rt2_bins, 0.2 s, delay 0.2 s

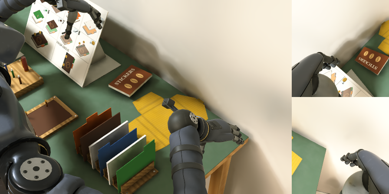R 572 -218 117, 15 -3 -99, 99 -1 15, 96, tips 15 -12 123, 21 106 124, 4 106 125, -13 107 122, -28 104 102. L 428 336 242, 0 0 -100, -100 0 0, 96, tips 15 12 123, 21 -106 124, 4 -106 125, -13 -107 122, -28 -104 102. Camera 25 -758 1033, 36 62 -69, 86 -52 -1

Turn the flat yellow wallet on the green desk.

0 121 127 125 130 136 120 0 128 128 128 128 128 128 128 128 128 128 128 128 128 128 128 128 128 128 128 128 128 0 128 128 128 128 128 128 128 128 128 128 128 128 128 128 128
